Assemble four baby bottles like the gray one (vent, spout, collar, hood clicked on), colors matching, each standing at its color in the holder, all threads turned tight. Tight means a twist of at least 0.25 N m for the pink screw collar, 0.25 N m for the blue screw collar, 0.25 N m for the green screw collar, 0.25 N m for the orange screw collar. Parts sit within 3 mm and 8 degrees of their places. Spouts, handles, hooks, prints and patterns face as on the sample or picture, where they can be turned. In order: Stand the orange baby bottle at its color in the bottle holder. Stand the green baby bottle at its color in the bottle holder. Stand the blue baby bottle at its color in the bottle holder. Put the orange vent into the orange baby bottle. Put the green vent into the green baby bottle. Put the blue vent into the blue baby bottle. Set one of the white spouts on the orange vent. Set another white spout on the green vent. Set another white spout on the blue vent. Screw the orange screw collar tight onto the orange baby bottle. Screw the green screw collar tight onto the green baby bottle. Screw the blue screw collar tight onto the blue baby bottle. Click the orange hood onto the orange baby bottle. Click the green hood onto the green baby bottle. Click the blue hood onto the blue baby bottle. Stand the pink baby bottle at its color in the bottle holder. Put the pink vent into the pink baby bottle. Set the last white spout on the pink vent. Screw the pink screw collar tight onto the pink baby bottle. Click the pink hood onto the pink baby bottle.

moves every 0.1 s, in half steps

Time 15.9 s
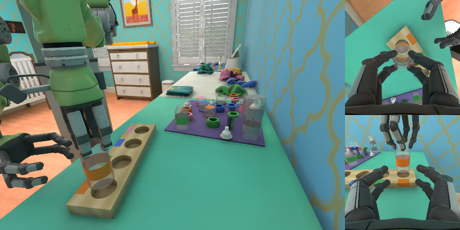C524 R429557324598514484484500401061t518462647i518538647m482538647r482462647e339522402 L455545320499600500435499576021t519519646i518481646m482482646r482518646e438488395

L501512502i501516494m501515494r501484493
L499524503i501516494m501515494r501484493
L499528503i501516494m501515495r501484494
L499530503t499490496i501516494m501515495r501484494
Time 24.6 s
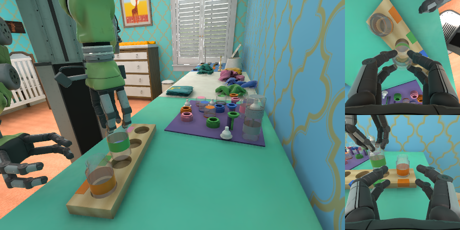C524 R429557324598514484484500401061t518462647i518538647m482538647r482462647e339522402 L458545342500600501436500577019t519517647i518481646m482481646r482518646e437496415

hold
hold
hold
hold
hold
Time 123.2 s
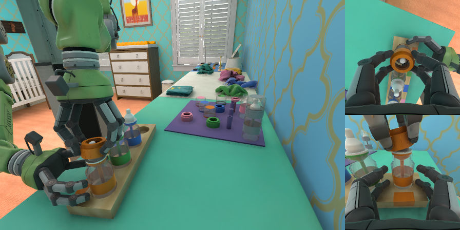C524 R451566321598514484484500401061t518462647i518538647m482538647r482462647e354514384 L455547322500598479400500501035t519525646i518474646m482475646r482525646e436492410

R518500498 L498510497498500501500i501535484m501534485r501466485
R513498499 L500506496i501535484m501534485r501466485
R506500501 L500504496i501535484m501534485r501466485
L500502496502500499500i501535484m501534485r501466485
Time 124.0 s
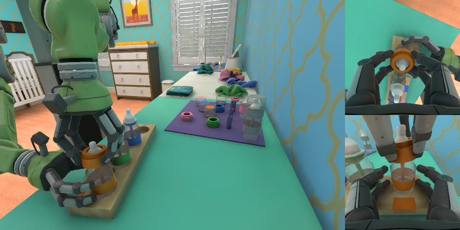C524 R454566320598514484484500401061t518462647i518538647m482538647r482462647e356513382 L455551320500599490400500501035t519525646i518474646m482474646r482525646e437489402

L499500498522500500500i501535484m501534485r501466485
L499498503509500499500i501535484m501534485r501466485
Li501535484m501534485r501466485
Li501535484m501534485r501466485
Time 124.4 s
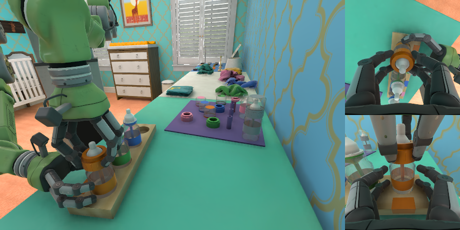C524 R454566320598514484484500401061t518462647i518538647m482538647r482462647e356513382 L455552320500600500400500501035t519525646i518474646m482474646r482525646e438485396

Li501535484m501534485r501466485
Li501535484m501534485r501466485
Rt500501500i500499500m500499500r500501500 Li501535484m501534485r501466485
Rt500505500i500495500m500495500r500505500 L498500501i501535484m501534485r501466485
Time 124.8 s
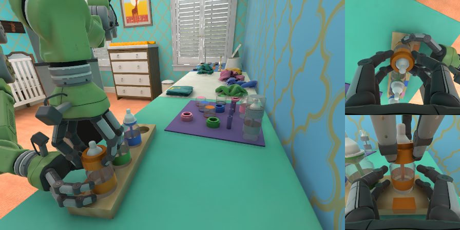C524 R454566320598514484484500401061t518462647i518538647m482538647r482462647e356513382 L455552320500600500400500501035t519525646i518474646m482474646r482525646e438485396

L499504503i501535484m501534485r501466485
Rt500505500i500495500m500495500r500505500 L499504503501528502500i501535484m501534485r501466485
Rt500505500i500495500m500495500r500505500 L499504503501570502500i501535484m501534485r501466485
Rt500505500i500500499m500499500r500505500 L499504503500600500500i501535484m501534485r501466485
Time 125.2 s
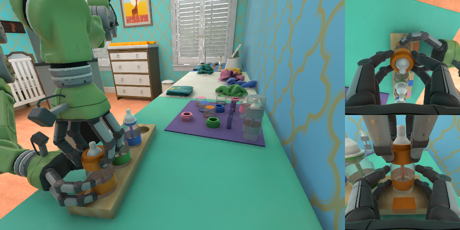C524 R454566320598514484484500401051t518467647i518534647m482534647r482467647e356513382 L455552320500600500403500523035t519525646i518474646m482474646r482525646e438485395

Rt500501500r500505500 L499504503500610500500i501535484m501534485r501466485
Rt500506498i500491498m500491498r500508498 L499504503500612500500i501535484m501534485r501466485
Rt500516495i500475494m500476493r500522493e502496496 L499504503500612500500i501535484m501534485r501466485e501520497
Rt500525491i500463488m500463487r500534487 L498504504500612500500i501535484m501534485r501466485
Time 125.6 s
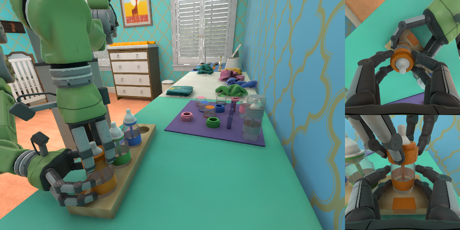C524 R454566320598514484484500401049t518469646i518533646m482533646r482469646e356513382 L455552320500600500448500585035t519525646i518474646m482474646r482525646e438488396

Rt500526491i500462486m500462486r500536486 L498504504500612500500i501535484m501534485r501466485
L499504503500612500500
L499504503500612500500
L498504504500612500500
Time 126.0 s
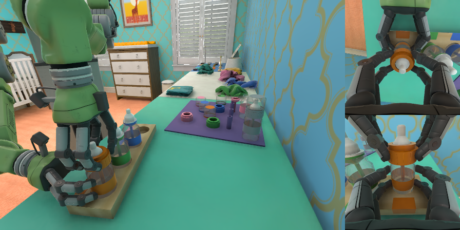C524 R454566320598514484484500401047t518469646i518532646m482532646r482470646e356513382 L455552320500600500515500599035t519525646i518474646m482474646r482525646e438491396

L498504504500612500500
L499504503500612500500
L499504503500612500500
L499504503500612500500
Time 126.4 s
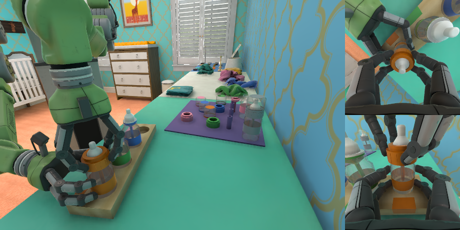C524 R454566320598514484484500401047t518469646i518532646m482532646r482470646e356513382 L455552320500600500581500559035t519525646i518474646m482474646r482525646e438493396

L498504504500612500500
L498504504500612500500
L498504504500612500500
L499504503500612500500
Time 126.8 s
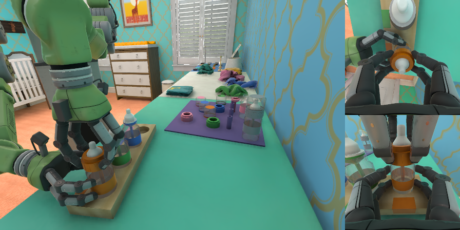C524 R454566320598514484484500401047t518469646i518532646m482532646r482470646e356513382 L455552320500600500596500473035t519525646i518474646m482474646r482525646e438495395

L499504503500610500500
L498504504500612500500
L498504504500612500500
L498504504500612500500
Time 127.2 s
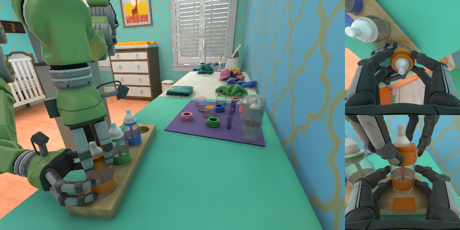C524 R454566320598514484484500401047t518469646i518532646m482532646r482470646e356513382 L455553320500600500549500413035t519525646i518474646m482474646r482525646e438497395

L499504503500612500500
L499504503500612500500
L499504503500612500500
L499504503500584500500
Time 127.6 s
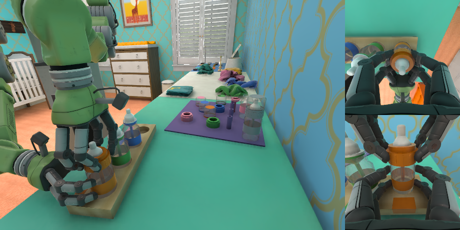C524 R454566320598514484484500401047t518469646i518532646m482532646r482470646e356513382 L455553320500600500481500402035t519525646i518474646m482474646r482525646e438498395

L499504503500540500500
L499504503500512500500
hold
Lt499478492i501533486m501533486r501468486
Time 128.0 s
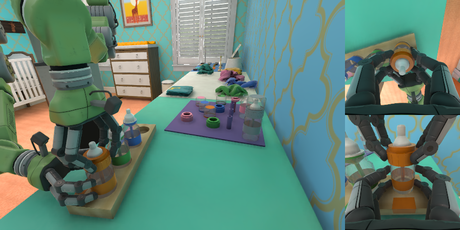C524 R454566320598514484484500401047t518469646i518532646m482532646r482470646e356513382 L455553320500600500455500411035t519525646i518474646m482474646r482525646e438498395

L499502503t500489497i501517495m501517495r501484495
L499498503t500501500i500501500m500500501r500500501
L499496503i500499500m500499500r500501500
Lt500501500i500499500m500499500r500501500
L499498503500472500500t500501500i500498500m500498500r500501500
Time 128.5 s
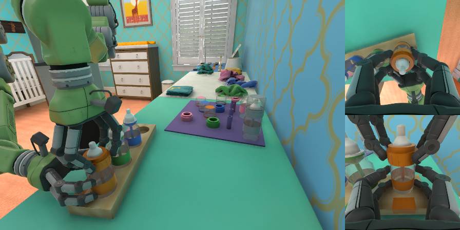C524 R454566320598514484484500401047t518469646i518532646m482532646r482470646e356513382 L455552320500600500455500411040t519528646i518472646m482472646r482528646e438498395

Re502496496 L499498503500426500500t500502500i500497500m500497500r500502500e501500497
L499498503500396500500t499506500i500494500m500494500r500506500
L499498503500386500500t499506500i500494500r500507500
L499498503500384500500i500496500r500505500
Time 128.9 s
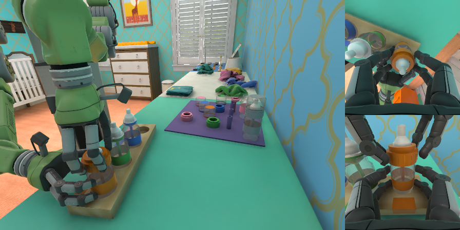C524 R454566320598514484484500401047t518469646i518532646m482532646r482470646e357512382 L455552320500600500528500404051t518534646i518466646m482467646r482533646e438498395

L499498503500386500500t500501500i500499500r500502500
L499498503500384500500
L498498501500386500500
Re502496496 L498500501500386500500e500494496
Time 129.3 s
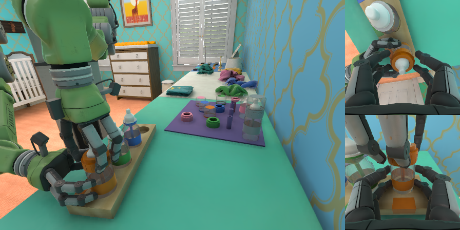C524 R454566320598514484484500401047t518469646i518532646m482532646r482470646e357512382 L455552320500600500590500455052t518534646i518466646m482466646r482534646e438496396

L498500501500384500500
L498498501500384500500
L499498503500386500500
L499498503500386500500
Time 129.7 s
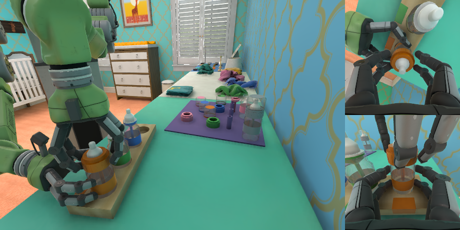C524 R454566320598514484484500401047t518469646i518532646m482532646r482470646e357512382 L455552320500600500593500536052t518534646i518466646m482466646r482534646e438494396

L499498503500386500500
L499498503500384500500
L499498503500384500500e502492496
L498498501500386500500
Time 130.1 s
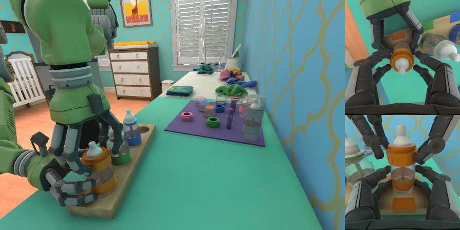C524 R454566320598514484484500401047t518469646i518532646m482532646r482470646e357512382 L455552320500600500536500593052t518534646i518466646m482466646r482534646e438492396

L498498501500386500500
L499498503500386500500
L499500503500384500500
L499498503500384500500
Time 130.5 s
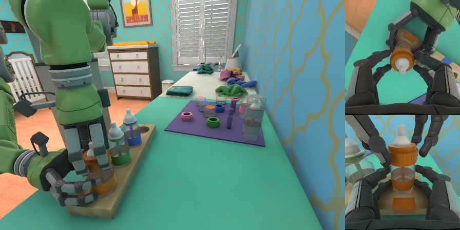C524 R454566320598514484484500401047t518469646i518532646m482532646r482470646e357512382 L455552320500600501455499589052t518534646i518466646m482466646r482534646e438489396

Re502496496 L499498503500384500500e502490499
L499498503500386500500
L498498501500386500500
L498498501499386498500t500495500i500505500m500505500r500495500
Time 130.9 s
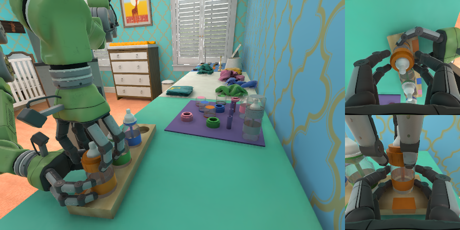C524 R454566320598514484484500401047t518469646i518532646m482532646r482470646e357512382 L455552320500600501404499527052t518534646i518466646m482466646r482534646e438486395

L499498503499384498500
L499498503500386500500r500495500
L499498503500386500500t500496500i500505500m500505500r500495500e502488496
L499498503500414500500t500499500i500505500m500505500r500495500
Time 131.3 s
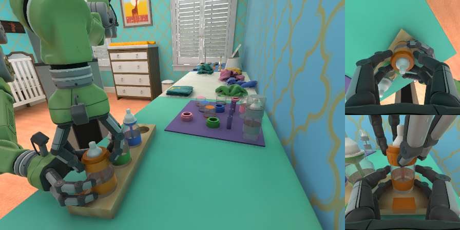C524 R454566320598514484484500401047t518469646i518532646m482532646r482470646e357512382 L455552320500600500414500449042t518529646i518471646m482472646r482529647e438482395

L498498501500458500500t500501500i500501500m500505500r500495500
Lt500499500i500501500m500501500r500499500
Lt500488497i500515496m500515496r500485496
Lt500478493i500529489m500528489r500471489
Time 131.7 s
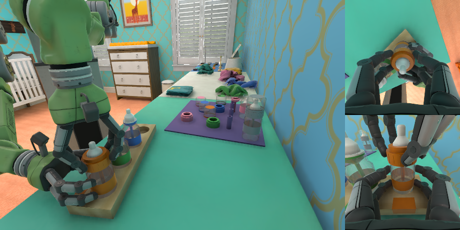C524 R454566320598514484484500401047t518469646i518532646m482532646r482470646e357512382 L455552320500600500419500441041t518528646i518472647m482473647r482527647e438482395

Lt500474490i500537484m500536484r500464484
hold
Li500535485
Li500534485
hold
hold
L499496503
Lt499483495i500525491m500525491r500475491
Lt499484495m500524491r500476491
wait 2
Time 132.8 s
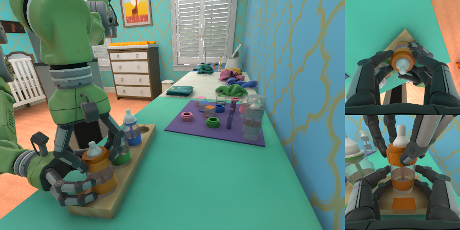C524 R454566320598514484484500401047t518469646i518532646m482532646r482470646e357512382 L455552320500600500419500441037t519527646i518474646m482475646r482526646e438482395

L499496503500542500500
L499496503500586500500
L499498503500606500500
Ri500464487m500464487r500536485 L498498501500606500500t500481493i500528489m500527489r500472489
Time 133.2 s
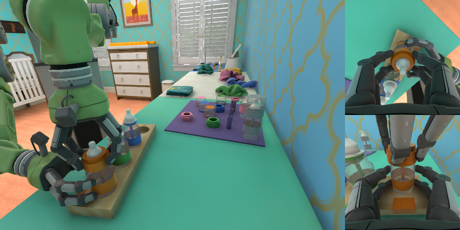C524 R454566320598514484484500401047t518469646i518532646m482532646r482470646e357512382 L455552320500600500403500476037t519527646i518474646m482475646r482526646e438484395

L498496501498608501500t500478492i500531487m500531487r500469487
L499496503498608501500t499476491i500534485m500534485r500466485
L499496503500606500500
L498496501500608500500
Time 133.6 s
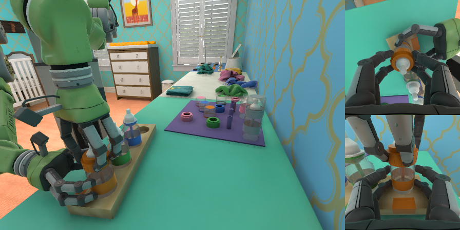C524 R454566320598514484484500401047t518469646i518532646m482532646r482470646e357512382 L455552320500600500419500558037t519526646i518474646m482475646r482525646e438486396

L498498501500608500500
L499498503500608500500
L498496504500608500500
L498496504501608502500
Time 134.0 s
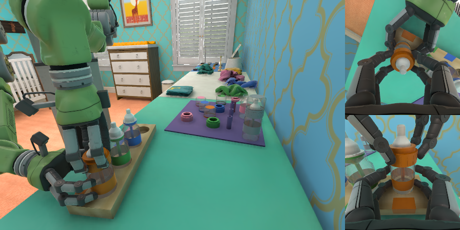C524 R454566320598514484484500401047t518469646i518532646m482532646r482470646e357512382 L455553320500600500484500599036t519526646i518474646m482475646r482525646e438489396

L499496503501608502500
L499496503498608501500
L499498503498606501500
L498498504500606500500
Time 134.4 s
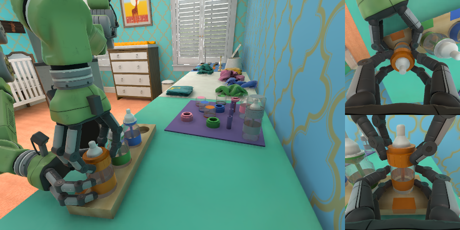C524 R454566320598514484484500401047t518469646i518532646m482532646r482470646e357512382 L455553320500600500557500582036t519526646i518474646m482475646r482525646e438491396

L498496504500608500500
L498496504500608500500
L499496503500608500500
L499496503500606500500
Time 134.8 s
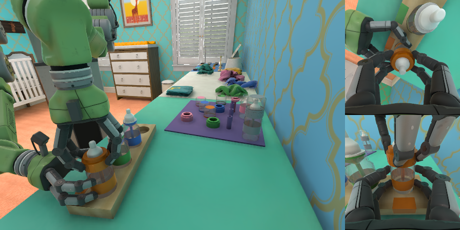C524 R454566320598514484484500401047t518469646i518532646m482532646r482470646e356512382 L455553320500600500598500518036t519526646i518474646m482475646r482525646e438493396

L499496503500606500500
L499496503500602500500
L499496503500582500500
L499496503500558500500
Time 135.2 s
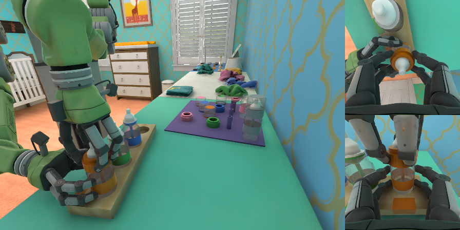C524 R454566320598514484484500401047t518469646i518532646m482532646r482470646e357512382 L455553320500600499590500456036t519526646i518474646m482475646r482525646e438495396

L499496503500544500500
L499496503502540499500
L499496503502540499500
L499496503501540502500
